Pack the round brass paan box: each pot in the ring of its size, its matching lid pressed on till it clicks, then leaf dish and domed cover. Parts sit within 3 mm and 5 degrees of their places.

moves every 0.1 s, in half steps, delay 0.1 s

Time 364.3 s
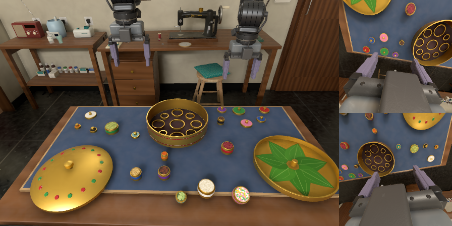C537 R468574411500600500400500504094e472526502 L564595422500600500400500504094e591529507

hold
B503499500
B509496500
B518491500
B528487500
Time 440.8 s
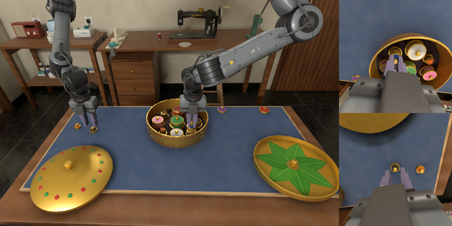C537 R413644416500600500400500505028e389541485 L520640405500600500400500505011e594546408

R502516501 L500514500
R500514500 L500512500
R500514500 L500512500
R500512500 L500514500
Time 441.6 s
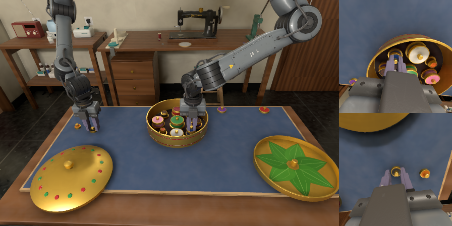C537 R414650416500600500400500505028e389542483 L520643405500600500400500505011e594546408

L500526500
L500514500e498500495
R496498501500500500472 L500504500500498500511e500498494
L500500500
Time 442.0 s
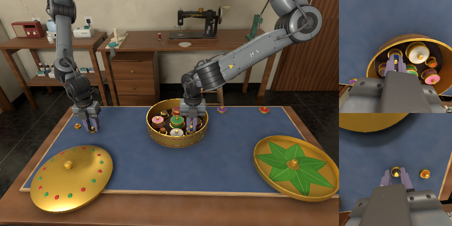C537 R413650416500600500400500505028e389542483 L519643405500600500400500505011e594546407

L500500500500500500500
hold
hold
hold
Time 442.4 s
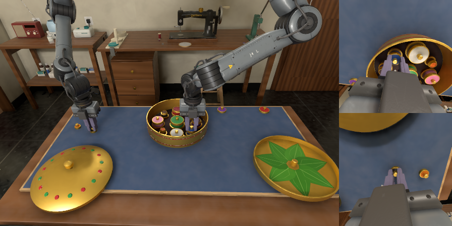C537 R413649416500600500400500505011e389542483 L519643405500600500400500505022e594546407

R500498500 L501498498
R502490501 L500484500
R506478502 L504470501
R521466505 L518466509
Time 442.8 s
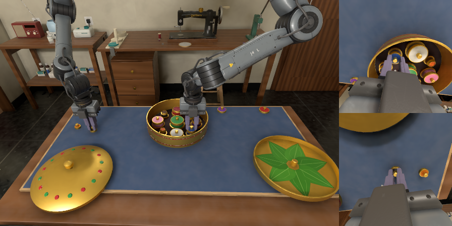C537 R414647417500600500400500505011e389541484 L520639405500600500400500505022e595546407

R539458510 L535470515500500500506
R556460516 L563478527
R567466520 L583486536
R577472521 L593492542e580436526
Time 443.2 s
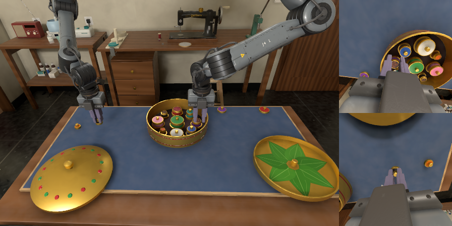C537 R425638420500600500400500505011e391540489 L532634411500600500400500505022e607538412

R580478520 L596496540e575428527
R579482517 L594500540e568428535
R582486521 L595504542e559430538
R581488522 L596508540
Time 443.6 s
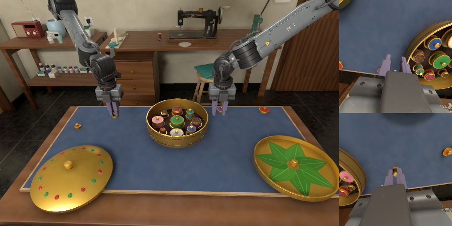C537 R443634424500600500400500505011e388541484 L554634420500600500400500505028e623522419

R582490521 L595508538
R584494521 L594510540
R583496523 L596512540
R582496525 L595512542
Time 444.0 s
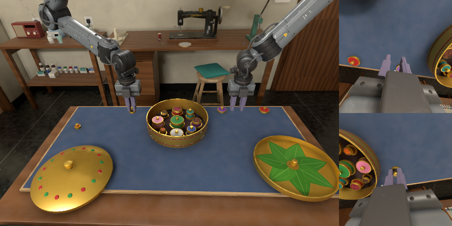C537 R461632429500600500400500505011e386547468 L575636429500600500400500505028e631509427

R584496526 L594512540
R585498524 L594514540
R581500522 L592514539
R573502522 L586514539
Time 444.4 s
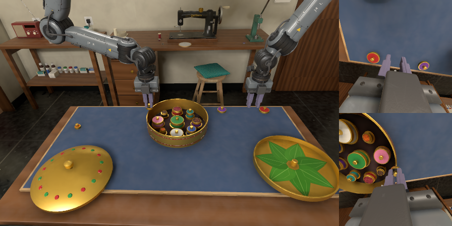C537 R479632433500600500400500505011e395556453 L596639438500600500400500505028e634502432

R564502518 L579514534
R547502512 L561512526
R529502508 L542508519
R513502505 L518504509
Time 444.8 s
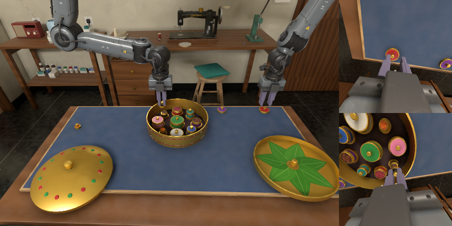C537 R490632436500600500400500505011e404559449 L610641444499600500400499505028e635500433

hold
L500500500
hold
L500500500
hold
R500510500 L498502499
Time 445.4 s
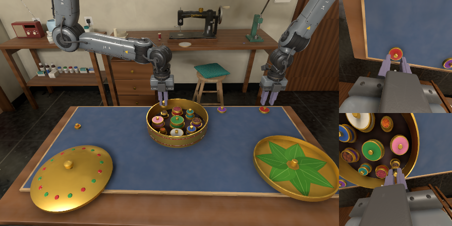C537 R491633437500600500400500505011e404559449 L611641444500600500400500505028e635500433

R500528500 L498506499
R499536502 L500512500
R500530500 L501516503
R500522500 L499518502
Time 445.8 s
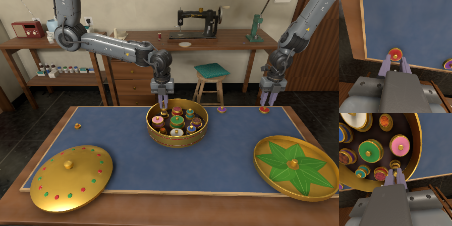C537 R491638437500600500400500505011e406560452 L611643444500600500400500505028e634502433

R501516498 L497518501
R500512500 L500516500
R500512500 L500514500e494514492
R500514500 L501512498
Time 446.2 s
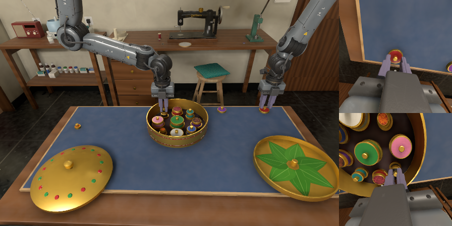C537 R491642437500600500400500505011e407560453 L611647445500600500400500505028e633506432

R500516500 L501510498
R500522500 L502508501
R500528500 L502506501
R500528500
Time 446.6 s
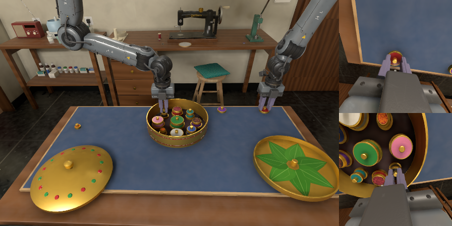C537 R491643437500600500400500505012e408560454 L610649444499600500400499505028e632507432

R500528500
R500520500
R500508500
R500502500500500500512 L504500501500500500472
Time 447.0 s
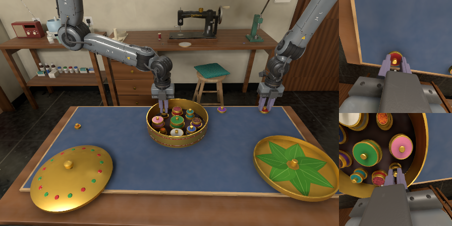C537 R491643437500600500400500505011e408560454 L611650445500600500400500505028e632507432

R500500500
hold
L500500500
hold
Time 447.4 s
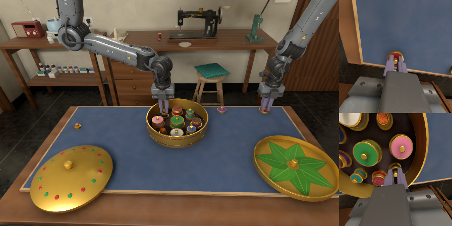C537 R491643437500600500400500505023e408560454 L611650445500600500400500505011e632508432

hold
R498492499 L496492499
R500474500 L492476499
R492454499 L475464500
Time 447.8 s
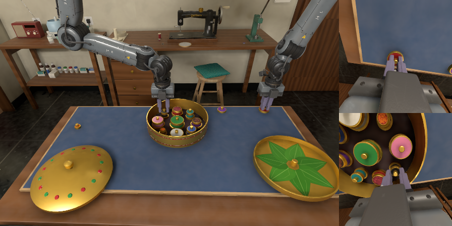C537 R491640437500600500400500505023e407560453 L610647445500600500400500505011e633505432

R478438496 L448456498
R450438491500500500505 L422460498
R424450488 L406466496
R405466486 L399474498
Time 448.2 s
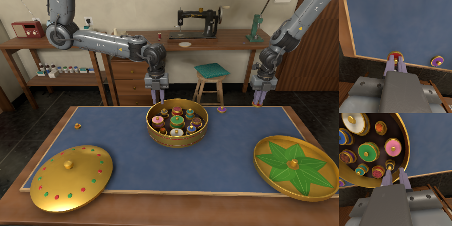C537 R481627435500600500400500505023e394555451 L594638444500600500400500505011e634502432

R397482487 L397480497
R401494486 L401484499
R407504486 L409488500e481546487
R412508486e481448601 L414490497
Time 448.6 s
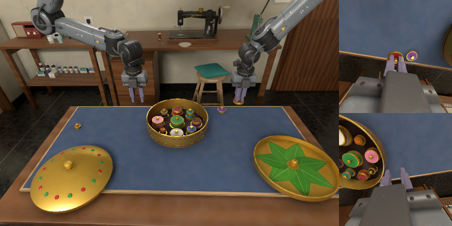C537 R459625432500600501400500505028e382544469 L572634444500600500400500505011e631511431

R410512485e493450591 L414492497
R404514483e501456575 L410492498
R402518482 L405494498
R398522483 L399496496
